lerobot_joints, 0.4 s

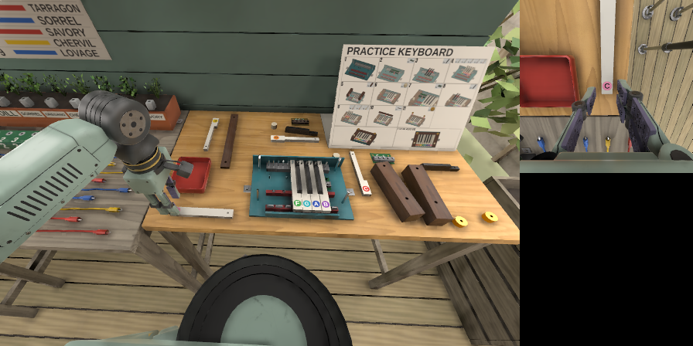R joints -109 100 75 131 72 95 67, 482 231 58, 0 0 -100, -100 1 0, 35. Torso joints 574. Base. Camera 231 3 497, 62 3 -78, 4 -100 0
{"j1.pos": -109.3, "j2.pos": 100.0, "j3.pos": 74.8, "j4.pos": 131.1, "j5.pos": 72.4, "j6.pos": 94.7, "j7.pos": 66.9, "grip.pos": 29, "t1.pos": 573.6, "forward.pos": 0.0, "left.pos": 0.0, "turn_left.pos": 0.0}

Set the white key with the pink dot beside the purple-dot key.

{"j1.pos": -109.4, "j2.pos": 99.0, "j3.pos": 77.0, "j4.pos": 132.4, "j5.pos": 74.7, "j6.pos": 93.4, "j7.pos": 66.2, "grip.pos": 29, "t1.pos": 573.5, "forward.pos": 0.0, "left.pos": -0.2, "turn_left.pos": 0.0}
